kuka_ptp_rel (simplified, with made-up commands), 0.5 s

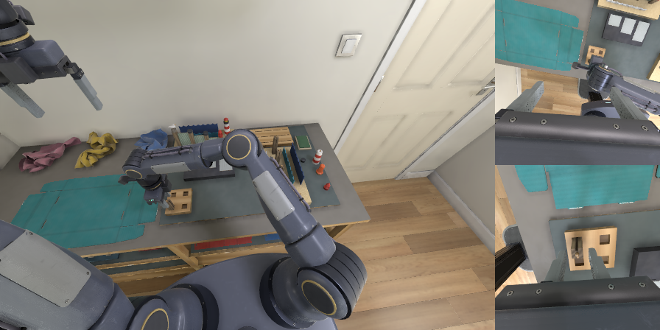R joints -27 80 43 60 -59 76 -10, 442 214 97, 0 0 -100, 99 -11 0, 36. L joints -10 24 -4 41 -20 115 -2, 481 294 497, 0 0 -100, 0 -100 0, 110. Torso joints 559. Base. Head -13 52. Camera 47 -15 745, 60 -14 -79, -22 -97 0

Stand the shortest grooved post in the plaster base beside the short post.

R: PTP_REL {A1 0.51, A2 1.52, A3 -1.12, A4 0.65, A5 -0.66, A6 -2.61, A7 0.36}
R: GRIP(0.1)
L: PTP_REL {A1 -0.01, A2 -0.03, A3 0.00, A4 0.05, A5 0.00, A6 -0.02, A7 0.02}
